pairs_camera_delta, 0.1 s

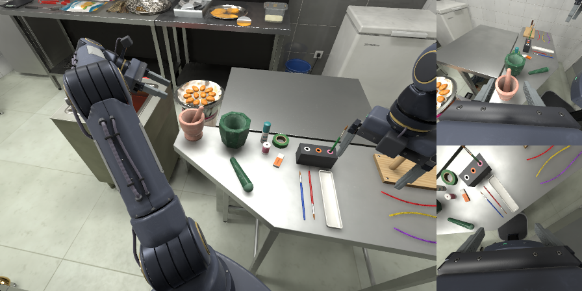R 320 43 458, 0 66 75, 73 52 -46, 110. L -176 -186 709, 85 32 41, 4 73 -68, 63. Camera 631, 0 -66 -75

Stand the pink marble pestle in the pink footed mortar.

done
